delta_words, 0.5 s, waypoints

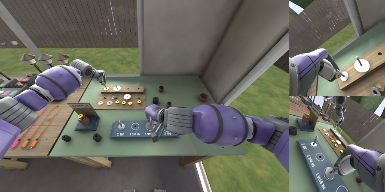R 30 441 226, -3 100 5, -50 -6 86, 0, tips 15 39 124, 16 57 126, 7 44 66, -10 43 57. L -283 445 520, 0 100 5, 0 5 -100, 0, tips 15 -37 124, 16 -56 125, 7 -44 71, -10 -41 63. Base. Head 0 48. Camera 529, 0 74 67, 100 0 0

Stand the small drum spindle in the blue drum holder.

R right 1 away 1 tipright 1 open 96t500449499i507549499m500560560r500497509 L right 1t501495499i501505498m500500495r500499495 B500500500 E502499
